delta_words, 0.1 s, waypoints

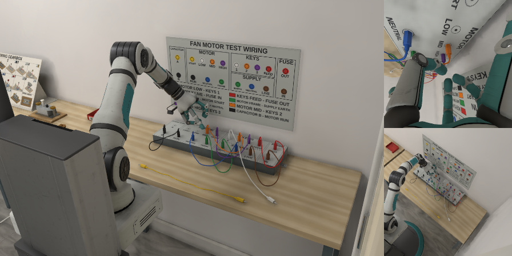R 18 693 1405, 65 76 -5, 71 -59 38, 17, tips 0 -17 132, 121 -41 119, 10 14 133, -9 13 133, -113 -37 129. Base. Camera 814, -2 46 89, 100 5 0

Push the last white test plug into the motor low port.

R left 6 up 19 near 3 tipleft 7 open 1t500499500i494503507m500499500r500500500l499500499 B500500500
